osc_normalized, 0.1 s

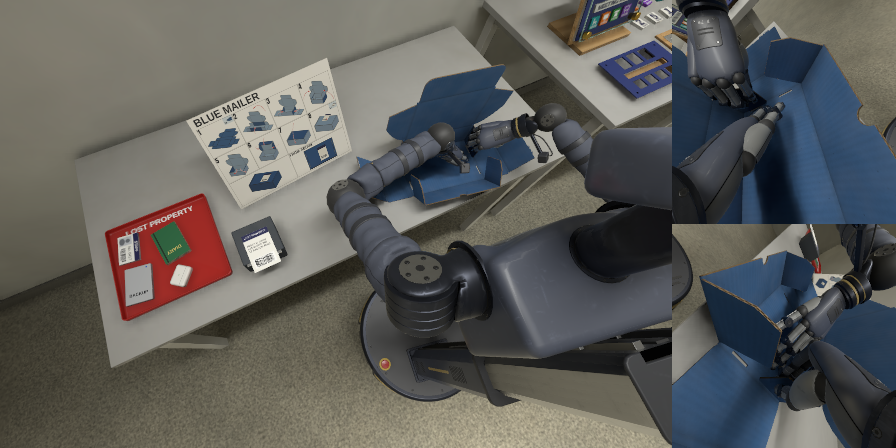R 507 -225 43, 43 1 -90, -2 100 0, 0, tips 14 39 124, 21 51 125, 4 50 125, -14 49 122, -28 49 109. L 463 -95 12, -4 16 -99, -27 95 17, 28, tips 56 -104 74, 27 -143 97, -1 -150 105, -17 -145 98, -40 -123 85. Base. Camera 21 371 880, 37 -9 -92, -25 -97 -1

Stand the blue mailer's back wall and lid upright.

[0.000, 0.000, 0.000, 0.000, 0.000, 0.000, 1.00, 0.000, 0.000, 0.000, 0.000, 0.000, 0.000, 0.000, 0.000, 0.000, 0.000, 0.000, 0.000, 0.000, 0.000, 0.000, -0.050, 0.045, 0.116, 0.006, -0.004, -0.019, 0.52, 0.000, 0.000, 0.000, 0.000, 0.000, 0.000, -0.015, -0.002, 0.005, 0.000, 0.000, 0.000, 0.000, 0.000, 0.000, 0.000, 0.000, 0.000]
